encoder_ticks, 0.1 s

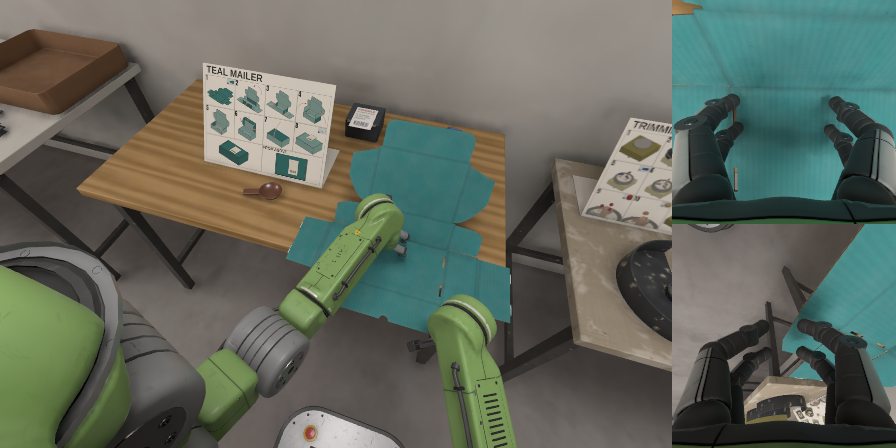R joints -22 -49 61 94 22 -117 28, 378 -153 811, 28 -20 -94, 84 53 14, 30, tips 18 -23 146, 18 23 147, -18 23 147, -18 -23 147. L joints -19 -14 69 41 18 -86 135, 588 57 803, 42 -2 -91, 0 -100 2, 99, tips 18 58 147, 18 -57 147, -18 -59 146, -18 59 145. Torso joints 676. Base. Camera 97 23 1514, 57 19 -80, 31 -95 0
1794,1495,2741,3119,2304,716,2362,30,18,-23,146,18,23,147,-18,23,147,-18,-23,147,1835,1893,2830,2517,2251,1067,3579,99,18,58,147,18,-57,147,-18,-59,146,-18,59,145,676,0,0,2048

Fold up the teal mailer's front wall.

1717,1431,2714,3168,2214,813,2646,30,18,-23,147,18,23,147,-18,23,147,-18,-23,147,1831,1901,2816,2509,2233,1077,3584,99,18,58,147,18,-58,147,-18,-58,147,-18,57,147,675,0,0,2048
